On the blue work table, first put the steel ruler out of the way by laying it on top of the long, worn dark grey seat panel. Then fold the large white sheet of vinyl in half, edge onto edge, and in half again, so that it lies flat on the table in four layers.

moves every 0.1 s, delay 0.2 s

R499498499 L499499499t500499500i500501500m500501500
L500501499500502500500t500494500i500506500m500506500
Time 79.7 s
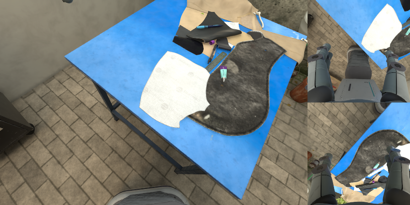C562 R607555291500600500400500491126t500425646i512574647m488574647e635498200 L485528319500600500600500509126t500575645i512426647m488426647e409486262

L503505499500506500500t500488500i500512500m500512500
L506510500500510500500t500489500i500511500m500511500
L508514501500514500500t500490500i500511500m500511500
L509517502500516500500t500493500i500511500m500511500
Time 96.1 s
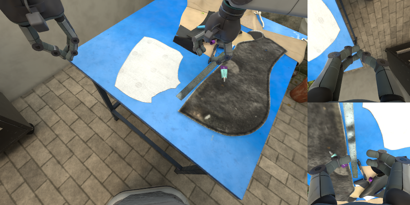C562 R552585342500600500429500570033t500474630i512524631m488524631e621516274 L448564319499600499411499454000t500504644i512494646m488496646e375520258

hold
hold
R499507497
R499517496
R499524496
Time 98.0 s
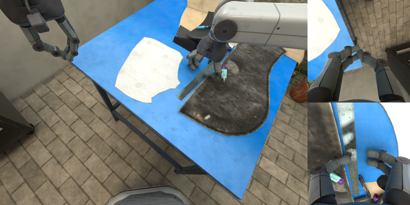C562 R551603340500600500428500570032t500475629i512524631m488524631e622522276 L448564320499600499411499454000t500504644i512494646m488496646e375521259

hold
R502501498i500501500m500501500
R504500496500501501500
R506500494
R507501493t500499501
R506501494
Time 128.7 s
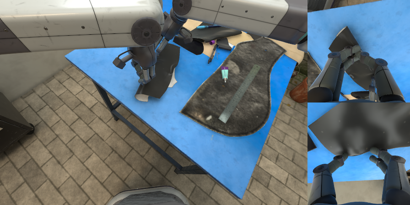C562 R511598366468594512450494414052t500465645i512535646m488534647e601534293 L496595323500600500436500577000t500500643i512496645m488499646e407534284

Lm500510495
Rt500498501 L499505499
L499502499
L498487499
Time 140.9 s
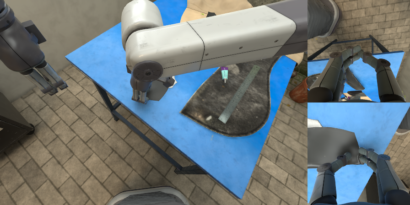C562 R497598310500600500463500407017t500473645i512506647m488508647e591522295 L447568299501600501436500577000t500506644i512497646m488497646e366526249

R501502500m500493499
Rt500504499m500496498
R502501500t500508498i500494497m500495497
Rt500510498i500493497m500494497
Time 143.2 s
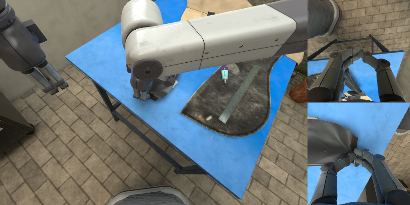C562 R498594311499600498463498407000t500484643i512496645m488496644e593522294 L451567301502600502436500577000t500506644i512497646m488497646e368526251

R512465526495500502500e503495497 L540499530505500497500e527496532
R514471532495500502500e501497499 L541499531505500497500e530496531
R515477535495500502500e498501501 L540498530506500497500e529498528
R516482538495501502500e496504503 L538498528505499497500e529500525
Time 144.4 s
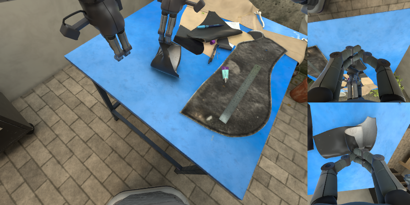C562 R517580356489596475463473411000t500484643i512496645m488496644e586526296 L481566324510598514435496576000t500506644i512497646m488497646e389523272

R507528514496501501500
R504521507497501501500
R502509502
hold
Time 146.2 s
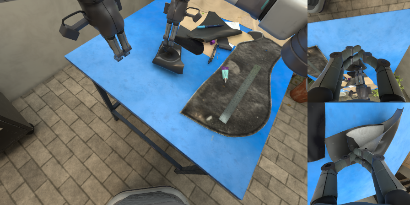C562 R521593366487594468463466414000t500484643i512496645m488496644e576535300 L480566324510598514435496576000t500506644i512497646m488497646e389523272

hold
R501498499
hold
hold
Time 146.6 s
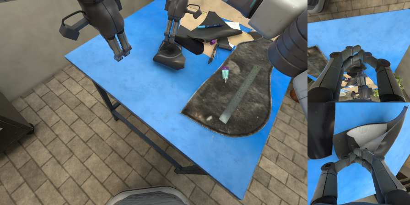C562 R522593369487594468463465414000t500484643i512496645m488496644e573535300 L480566324510598514435496576000t500506644i512497646m488497646e389523272

L503500501501504501500
L507502504502508502500
L512504506503512503500
L515504508504515503500
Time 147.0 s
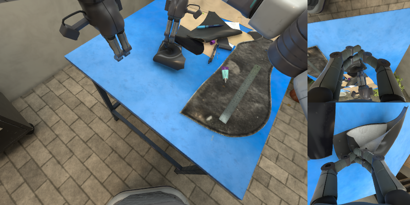C562 R522593369487594468463466414000t500484643i512496645m488496644e573535300 L481567325510598515438494579000t500506644i512497646m488497646e391523273

L516505509505516503500
L515505508505516503500
L515505508505517504500
L516504509505517504500e515501508
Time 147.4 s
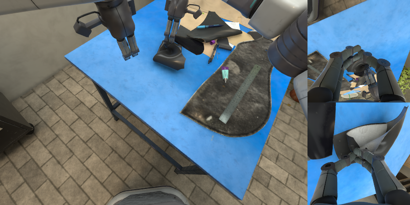C562 R522593369487594468463466414000t500484643i512496645m488496644e573535300 L488570329509598519461486591000t500506644i512497646m488497646e396525277

L516505509505517503500e513501507
L515505509505516503500
L515505508505516503500
L515504508505517503500
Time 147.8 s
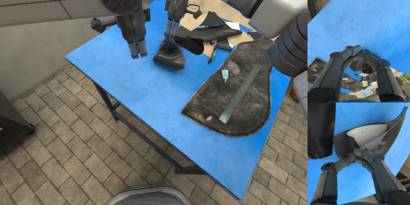C562 R522593369487594468463466414000t500484643i512496645m488496644e573535300 L495572333509597523483478596000t500506644i512497646m488497646e402525280

R500498498 L515505508505517503500
L515506509504516504500
L514505509504516504500
L514505509505516503500
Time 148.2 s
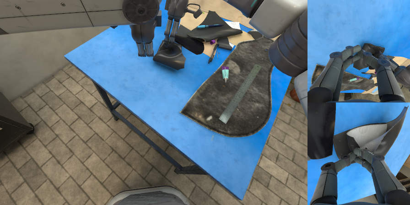C562 R522593369487594468463466414000t500484643i512496645m488496644e573535300 L501575337511596528509471595000t500506644i512497646m488497646e408526282

L514507511505515503500
L515511513504513502500e515506506
Re490500500 L513521517502508501500e517511506
L511531519e518518507
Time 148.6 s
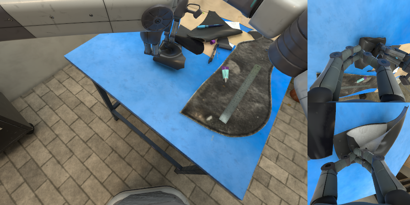C562 R522593369487594468463466414000t500484643i512496645m488496644e573535300 L509579343513594531535466588000t500506644i512497646m488497646e413528284

L507534512e512518505
L502533503
L500526499t500497498i500504498m500504498
L499519499t500490495i500509496m500508496
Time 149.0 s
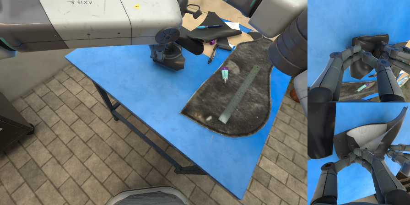C562 R521593369487594468463465414000t500484643i512496645m488496644e572534300 L512594349513594531537466587000t500506644i512497646m488497646e418535286

L499511498t500485492i500511494m500511495
Li500509496m500509496
hold
Li500507497
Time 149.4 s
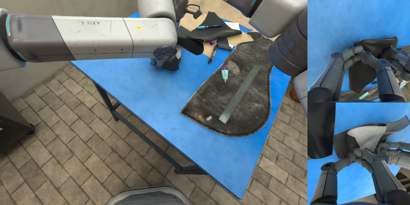C562 R522593369487594468463466414000t500484643i512496645m488496644e572535300 L512598350513594532537465586000t500506644i512503644m488502644e418537287

hold
hold
hold
hold
hold
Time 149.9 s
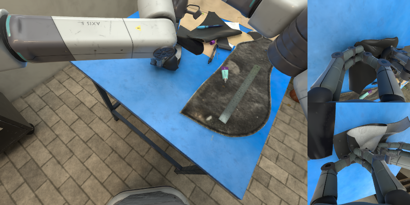C562 R522593369487594468463466414000t500484643i512496645m488496644e572535300 L512598350513594532537465586000t500506644i512503644m488503644e418537287

L501502497
L501490497
L502475497
L510466494
L519467489t500486493i500509495
L526487485e521493503
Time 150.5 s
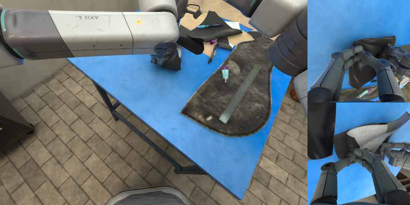C562 R522593369487594468463465414000t500484643i512496645m488496644e573534300 L513592348513594531537466587000t500505644i512501645m488501645e419534286

L527508485
L517522491
L505527496m500509495
L500524499
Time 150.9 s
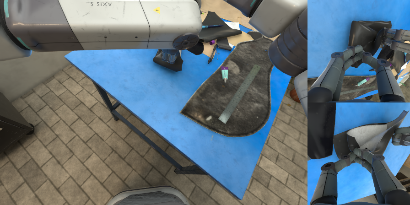C562 R521593369487594468463466414000t500484643i512496645m488496644e572535300 L523590343513594531537466586000t500505644i512501645m488501645e426533288

L499517499
L499509499
hold
hold
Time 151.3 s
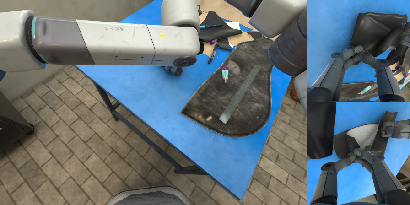C562 R522593369487594468463466414000t500484643i512496645m488496644e573534300 L524598343513594532537466586000t500505644i512502644m488501644e427537288

hold
L499504499
hold
Rm500492496
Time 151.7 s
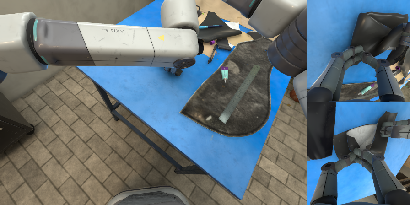C562 R521593369487594468463466414000t500484643i512496645m488496644e572535300 L524598343513594532537465586000t500505644i512502644m488501644e427537289

Rt500508498i500499498m500499499
Rt500501501i500512501m500513502
Rt500496502i500520501m500521502
Rt500493502i500522502m500522502
Rt500495501i500515501m500514501
Ri500507501
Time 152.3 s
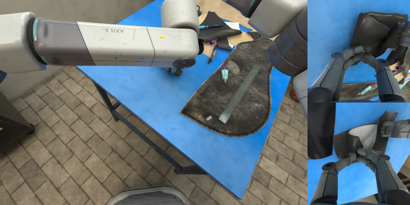C562 R521593369487594468463466414018t500481645i512515646m488516646e572535300 L524598343513594532537465586000t500505644i512502644m488501644e427537289

Rm500501500
R500498499t500497500i500504500m500503500
R502496503503500499500t500496500m500503500
R504494508507499497500i500503500
R506492513510499496500
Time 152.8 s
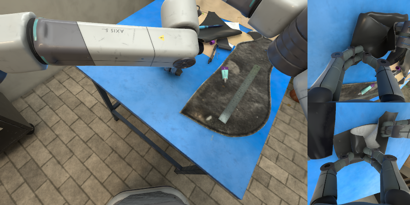C562 R522593370487594469463466414025t500479645i512520646m488520646e572534300 L524598343513594532537465586000t500505644i512502644m488501644e427537289

R507489517513500495500
R507479516515500494500
R504470510515500494500e508481496
R496473494512500496500
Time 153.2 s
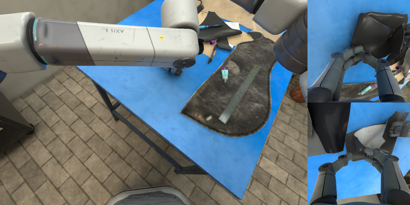C562 R525589377494599485462483409029t500476645i512522646m488522647e575530299 L524598343513594532537465586000t500505644i512502644m488501644e427537288

R488483480507500497500
R486494478503500498500
R488500482
R494501490
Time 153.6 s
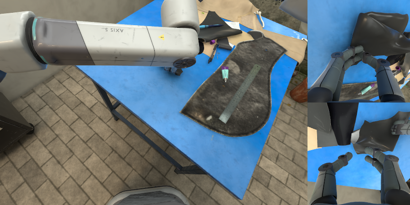C562 R522580374500600500461500408029t500476645i512522646m488522647e582523297 L524598343513594532537465586000t500505644i512502644m488501644e427537289

hold
hold
hold
hold
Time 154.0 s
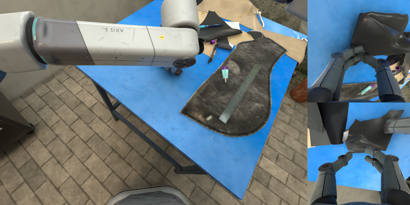C562 R520580370500600500461500408029t500476645i512522646m488522647e584523297 L524598343513594532537465586000t500505644i512502644m488501644e427537289

hold
R499499499
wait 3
R503499499500504500500t500501500i500499500m500499500 L499492499500500500500e502495500
R506500498500508500500t500505499i500496499m500496499 L498479500
R510500496500511500500t500501500i500499500m500499500 L491470504
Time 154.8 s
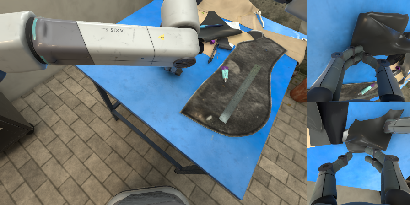C562 R520580370500600500461500408029t500476645i512522646m488522647e584523297 L524598343513594532537466586000t500505644i512502644m488501645e427536288

R512500495501515500500t500505499i500496499m500496499 L481470509
R514500495501517500500t500499501i500501501m500501501e509498497 L473486513
R515502495500518500500 L469503516
R515502495499518500500 L480519510
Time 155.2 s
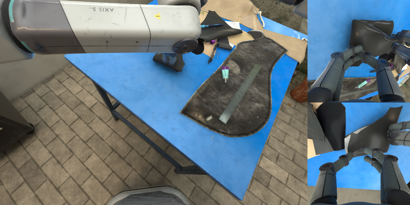C562 R525581369500600501441501420022t500480645i512519646m488519646e589522295 L517587347513594532537465586000t500505644i512501645m488501645e421532287

R515503495499518500500t500499500i500501500m500501500 L492526503i500508496m500508496
R515501496500518500500 L499523499t500492496i500505498m500505498
R513500496501516500500 L500516499t500487494i500509496m500508496
R509500496500512500500 L500509498t500486493i500510495m500509495
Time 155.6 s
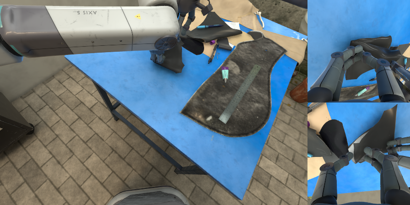C562 R532583367500600500421500439026t500478646i512521647m488521647e595522292 L512597350513594532537465586000t500505644i512501645m488501645e418537287

R506500497500508500500
R503500499500504500500 L500505499
hold
R500499499
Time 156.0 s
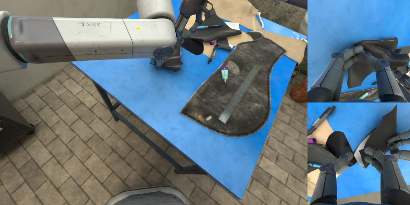C562 R535583367500600500413500450026t500478645i512521647m488521647e598523292 L512598350513594532537465586000t500505644i512502644m488502644e418538287

hold
R499499499500499500500t500498500i500502500m500501500
R497498500500496500500e492498503
R494498501500493500500t500499500
R490498501500488500500
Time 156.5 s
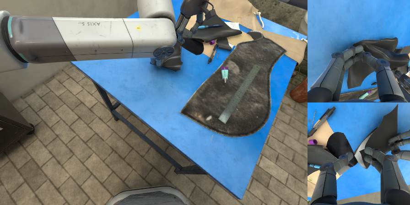C562 R535583367500600500414500449028t500477645i512522647m488522647e598522292 L512598350513594532537465586000t500505644i512502644m488502644e418538287

R487500501500484500500
R486500501500483500500
R486499501500482500500
R485499502500481500500
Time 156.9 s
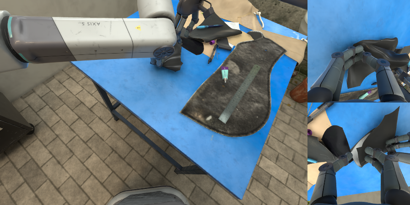C562 R531583367500600500425500433029t500476646i512523647m488522647e594523294 L512598350513594532537465586000t500505644i512502644m488502644e418538287

R486500502500482500500
R487502501500484500500e484502505
R489505501500487500500
R492512502500492500500
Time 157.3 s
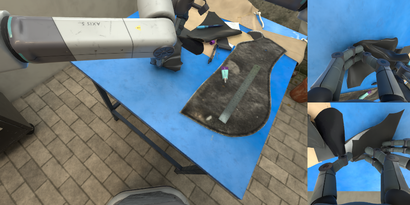C562 R524584369500600499449499414029t500476646i512523647m488522647e588524296 L512598350513594532537465586000t500505644i512502644m488502644e418538287

R494521502
R495523503
R495521504
R496519502
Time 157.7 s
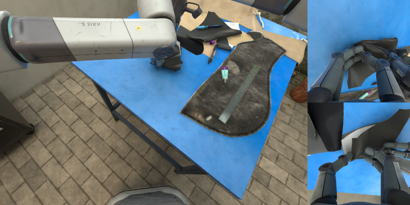C562 R521592370500600499455499411029t500476646i512523647m488522647e585528297 L512598350513594532537465586000t500505644i512502644m488502644e418538287

R498516500
R499510499
hold
hold
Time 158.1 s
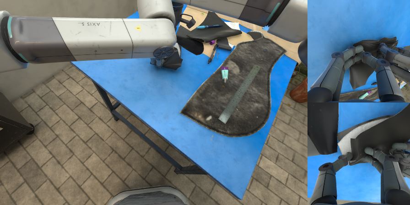C562 R520598371499600499455499411028t500476646i512522646m488522646e584532298 L512598350513594532537465586000t500505644i512502644m488502644e418538287

Rm500501501
hold
Rm500502501
Ri500502502
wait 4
L500492499e502494500
L501479498500500500500
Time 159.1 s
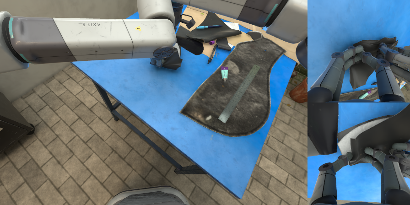C562 R520598372499600499455499410029t500476646i512522646m488522646e583532299 L512598351514594533537465586000t500505644i512502644m488502644e418539288

Ri500502502 L506466496
Rm500502502 L510465492
L515486488499500500500
Ri500502502 L517510487
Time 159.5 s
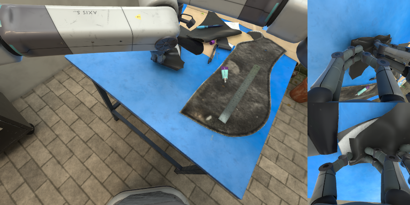C562 R520598371499600499455499410029t500476645i512522646m488522646e583532298 L514587349514594533537465586000t500504644i512501645m488501645e419533287

Rm500503501 L511524492
Ri500503502 L503526497t500491495i500504497m500505497e504511502
Re496501501 L499522499t500495498i500501499m500502500
L499516500t500487493i500509495m500509496
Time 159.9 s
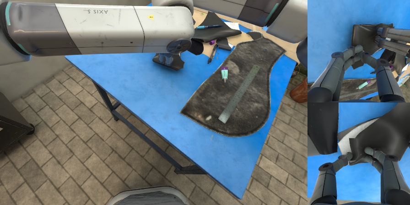C562 R520598371499600499455499410029t500476645i512522647m488522647e583532298 L519595345513594532537466586000t500504644i512501645m488500645e422536288

L499510500i500510495m500510495
L499507498t500486492
hold
hold
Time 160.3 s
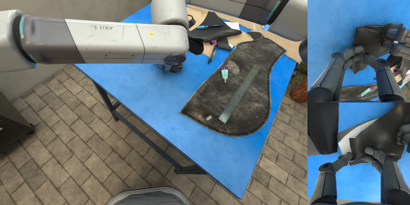C562 R520598371499600499455499411029t500476645i512522647m488522647e583530298 L519598345514594532537465586000t500505644i512503644m488502644e422537288

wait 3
L499502498
L499490498
Ri500503501 L501476498
Rm500503500 L506466495
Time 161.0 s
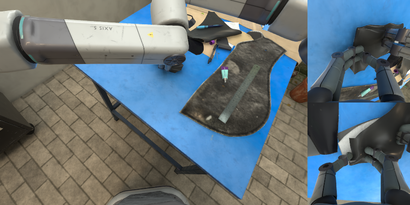C562 R520597371499600499455499411029t500476645i512522647m488522647e583530298 L519597345513594532537465586000t500505644i512502644m488501644e422536288

Ri500503501 L511466491t500488494i500508496m500508496
L516487488t500486493i500509496m500509496e513493501
Rm500503501 L516512488
L510525492t500491495i500504497m500505497
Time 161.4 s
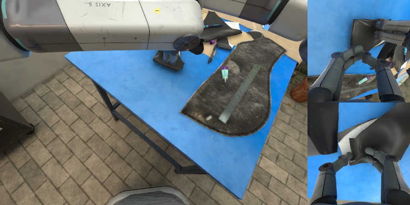C562 R520598371499600499455499411029t500476645i512522646m488523646e583530298 L523586342513594532537465586000t500504644i512501645m488501645e425531288

Ri500503502 L503527497t500494497i500502498m500502498
L499522499t500493497m500503498
L499516500t500486493i500511495m500511495
L499509499m500511495
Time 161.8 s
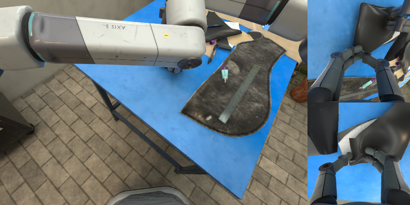C562 R520598371499600499455499411029t500476645i512523646m488523646e583530298 L526598340513594532537466586000t500504644i512500645m488499645e427536289

hold
L499503500
Ri500503503m500503502
hold
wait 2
